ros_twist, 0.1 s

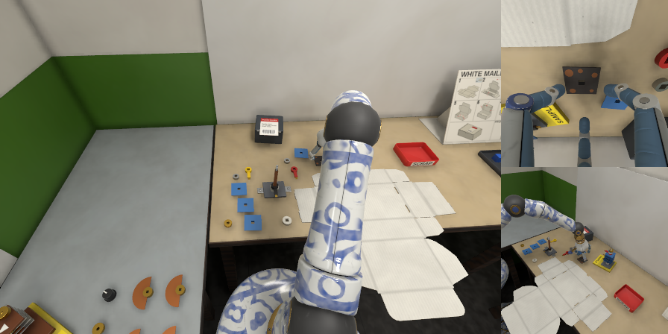R 607 -318 40, 29 -6 -96, 64 75 15, 66, tips 0 -41 146, 36 21 147, -35 20 146. Base. Head -15 47. Camera 17 130 690, 66 -17 -73, -26 -97 0

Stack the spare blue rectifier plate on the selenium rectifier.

twist: {linear: {x: 0.146, y: 0.118, z: 0.043}, angular: {x: 0.00, y: -0.01, z: -0.33}}
gripper: {position: 0.066}
thumb: {thumb_x: 0.000, thumb_y: 0.000, thumb_z: 0.000}
index: {index_x: 0.000, index_y: 0.000, index_z: 0.000}
middle: {middle_x: 0.000, middle_y: 0.000, middle_z: 0.000}
cmd_vel: {linear: {x: 0.000, y: 0.000}, angular: {z: 0.00}}
head: {pan: 0.00, tilt: 0.00}
